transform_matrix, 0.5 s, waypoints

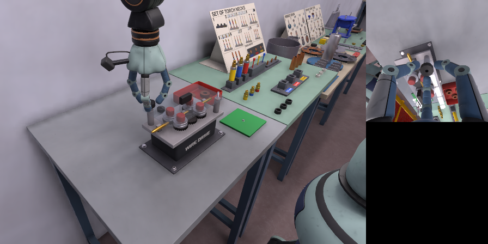R 472 170 164, 1 1 -100, 68 -73 0, 35, tips 0 -25 147, 22 13 146, -22 13 147. Base. Camera 68 484 467, 54 -60 -59, -73 -68 3
matrix: 0.733 0.680 0.010 0.472 0.680 -0.733 0.007 0.170 0.012 0.002 -1.000 0.164; gripper: 0.035; thumb: 0.000 -0.025 0.147; index: 0.022 0.013 0.146; middle: -0.022 0.013 0.147
base: 0.000 0.000 0.000

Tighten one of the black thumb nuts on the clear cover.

matrix: -0.347 0.938 0.002 0.471 0.938 0.347 0.006 0.169 0.005 0.004 -1.000 0.164; index: 0.023 0.013 0.146
